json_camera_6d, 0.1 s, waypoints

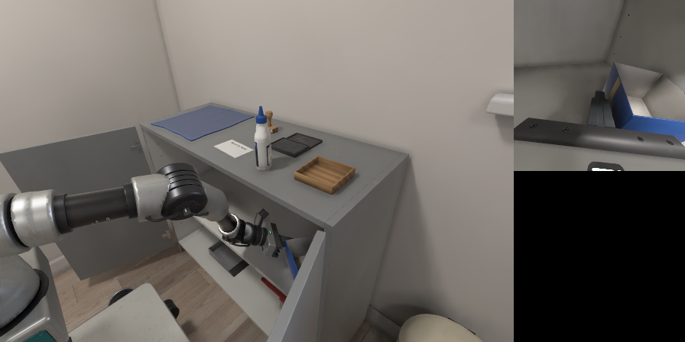R 179 271 900, 94 27 22, 11 39 -91, 0. Camera 730, -7 -86 -51
{"arm": {"position": [0.179, 0.271, 0.900], "rotation": [0.330, -0.880, -0.341, 0.105, 0.393, -0.913], "gripper": 0.000}}

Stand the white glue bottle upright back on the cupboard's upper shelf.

{"arm": {"position": [0.132, 0.240, 0.911], "rotation": [0.329, -0.883, -0.334, 0.118, 0.389, -0.914], "gripper": 0.000}}
